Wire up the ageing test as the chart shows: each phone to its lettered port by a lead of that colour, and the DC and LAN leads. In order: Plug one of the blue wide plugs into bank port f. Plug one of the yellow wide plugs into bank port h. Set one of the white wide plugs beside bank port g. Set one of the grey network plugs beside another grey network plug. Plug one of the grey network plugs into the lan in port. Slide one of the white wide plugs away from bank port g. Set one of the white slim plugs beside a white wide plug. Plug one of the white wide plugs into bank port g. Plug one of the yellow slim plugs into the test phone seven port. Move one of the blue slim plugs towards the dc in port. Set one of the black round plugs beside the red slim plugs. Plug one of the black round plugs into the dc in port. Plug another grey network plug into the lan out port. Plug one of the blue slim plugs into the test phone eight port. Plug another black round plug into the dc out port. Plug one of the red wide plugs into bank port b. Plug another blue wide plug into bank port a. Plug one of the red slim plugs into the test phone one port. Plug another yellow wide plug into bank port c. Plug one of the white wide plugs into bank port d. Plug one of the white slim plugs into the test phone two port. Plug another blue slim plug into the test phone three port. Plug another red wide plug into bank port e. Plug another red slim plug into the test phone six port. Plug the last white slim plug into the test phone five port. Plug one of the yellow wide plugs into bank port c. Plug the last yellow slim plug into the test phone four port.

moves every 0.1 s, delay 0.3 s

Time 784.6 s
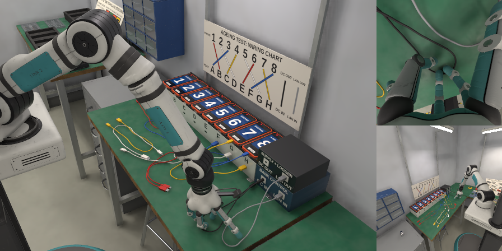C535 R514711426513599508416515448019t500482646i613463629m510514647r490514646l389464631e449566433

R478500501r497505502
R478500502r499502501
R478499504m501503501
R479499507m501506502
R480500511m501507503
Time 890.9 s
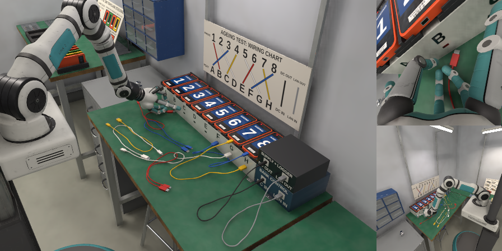C535 R473710595567561542448579468013t500485647i613463629m508511646r491512646l388464629e415580526

R500500486498500503500m503503502
R501500486498500503500
R501499487498500503500t500499500m503505502r501503501
R501498491498500503500m504505502r501503501
R500496495498500502500t500498500m504506502r500504501
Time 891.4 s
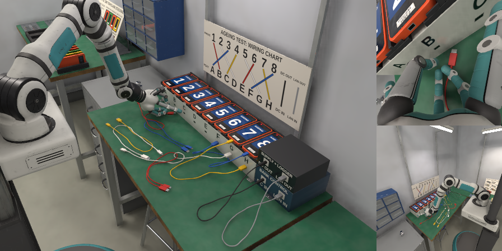C535 R474710590565564541445577467012t500485647i613463629m508510646r491511646l388464629e416578525

R500492498498500502500t500497500m505507502r498505500
R500489499498501503500t500499500r498501500
R502489498t500496500m504505500r497502499
R502490497499502502500t500498500m500500499r498500500
R502491496499503503500t500495500m500501499r497503500
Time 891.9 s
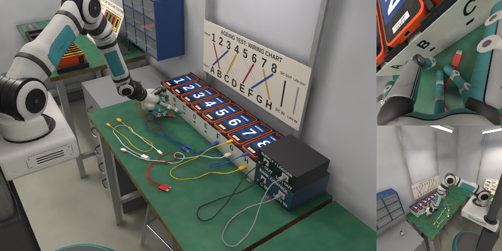C535 R474708588562569538442573464021t500482647i613463629m512516647r491516647l388464629e417574522

R502492496499503503500t500498500m499499499r498502500
R502493496499502502500t500496500m501502500r497504500
R502495497499501501500
R501497497
hold
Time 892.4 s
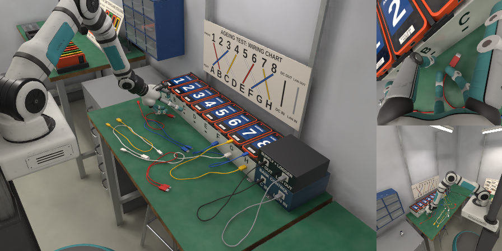C535 R475704586560572534437569465028t500478647i613463629m513518646r487518647l388464629e417570520

hold
hold
R495500498499501502500t500502499m499498499r501499499
R489501496498502504500t500505498i498501502m497496498r503496498l502500502
R483502494497503506500t500503500i500500499m498497500r502497500l500499500
R479504492497503507500t500500501i500500499m500499500r500499500
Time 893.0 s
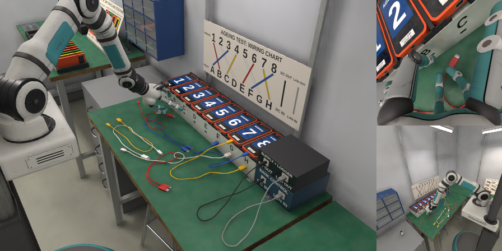C535 R476704586560573533436568465033t500476647i613463629m514520647r486520647l388464629e417569519

R478505492496503508500t500503499i498501502m498498499r501498499l502501502
R478506492496503509500t500501500i501500499m499499500r501499500l499500500
R480506492496503508500t500504501m498497501r502498501
R483507493497503506500
R487506494t500503500i501499499m498497500r502497500
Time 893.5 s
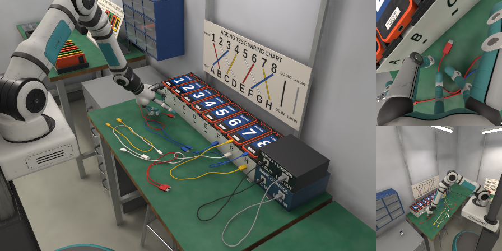C535 R467706583553581526427559465026t500479646i612464630m512517646r487517646l388463630e414567519

R489506495499501502500t500503499i500500501m498498499l501500501
R485503493t500506497i498500502m496495497r503495498l504502504
R479501492500500500500t500499500i500500501m499500500r499500500l500501500
R476499490t500501499i499500501m499498499r501499499l500501500
R476499489t500498501i501500499m502502501r500501501l498499498
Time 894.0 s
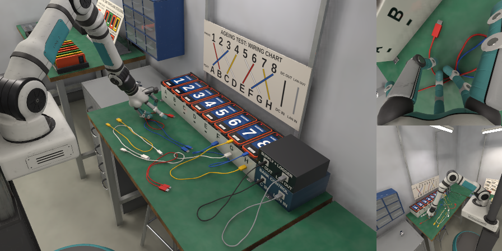C535 R458710580546587520421550465018t500484646i613463629m510513646r490514646l387463629e412567520

R477499488t500499501
R478499488
R481499489i503499497
R485498491t500498501m501502501r498502501
R492494495t500498500
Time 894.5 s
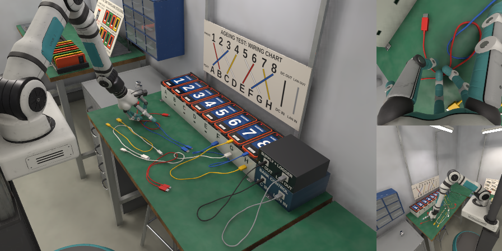C535 R446710575546586520421550465015t500484646i611464631m509512646r491513646l388464629e405564520

R500490499t500498500
R504486501t500497500m502503500r498503500
R505485501t500499500m501501500r499501500
R504487500t500497500m502503500r498503500
R503490500
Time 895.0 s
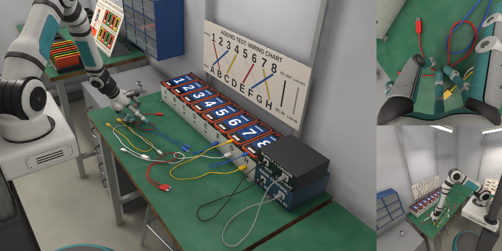C535 R440708572546586520421550465019t500482647i612464630m510514647r489514647l387463629e402561519

R501494500
Rt500499500m501501500
hold
hold
R505499501500502499500
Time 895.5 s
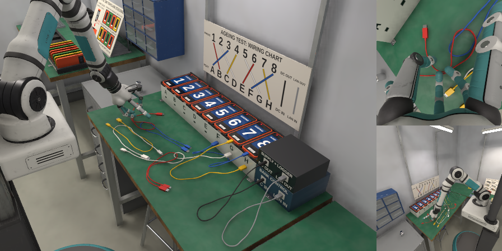C535 R442703573546587520421550465026t500479647i612464630m512517647r487517647l387463629e402557516

R511499505501505497500t500499500m501501500r499501500
R520500512502511494500
R529501517502516492500t500499500m501501500
R533501521502518490500t500498500m501501500r499501500
R533500520502518490500
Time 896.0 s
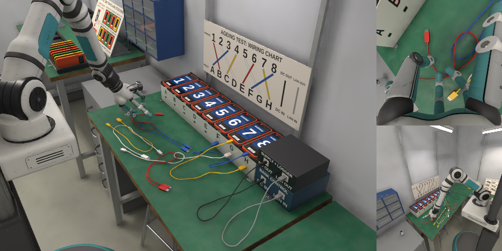C535 R446703575549585518421553470029t500478647i612464630m513518647r487518647l387463629e403559517

R525500515502514491500
R516499509502509494500
R507498504501504497500
R502498500
hold
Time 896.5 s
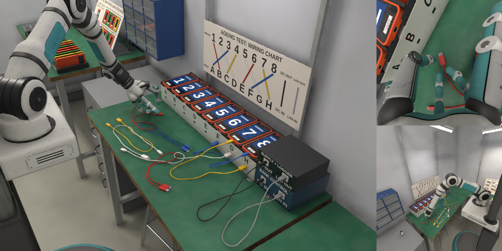C535 R462703585565576504425566495032t500476647i612464630m514519647r486519647l387463629e406571525

hold
hold
R502506498501499500500
R503512497501498500500
R503513497500498499500
R501510498t500502500i501500499m499499500r501499500
